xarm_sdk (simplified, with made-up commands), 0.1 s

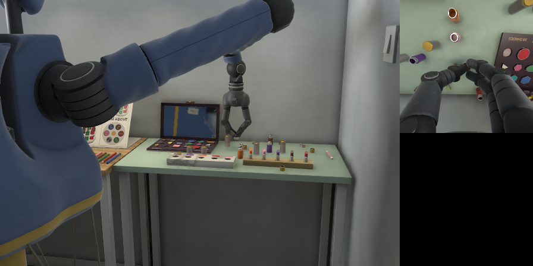R 827 -272 79, 1 0 -100, -29 96 0, 0, tips 0 -11 176, 15 9 178, -15 10 178. Base. Camera -599 -966 459, 83 51 -24, 52 -86 -1
arm.set_servo_cartesian([827.5, -271.6, 79.1, -179.9, 0.5, -163.1])
arm.set_gripper_position(0)
arm.move_thumb(0.0, -11.1, 176.2)
arm.move_index(15.2, 9.0, 177.8)
arm.move_middle(-15.2, 9.6, 177.6)
base.move(0.0, 0.0, 0.0)

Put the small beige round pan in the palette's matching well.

arm.set_servo_cartesian([803.6, -231.2, 78.5, -180.2, 0.3, -163.2])
arm.move_thumb(0.0, -7.8, 174.9)
arm.move_index(15.2, 6.3, 175.9)
arm.move_middle(-15.2, 6.9, 176.4)
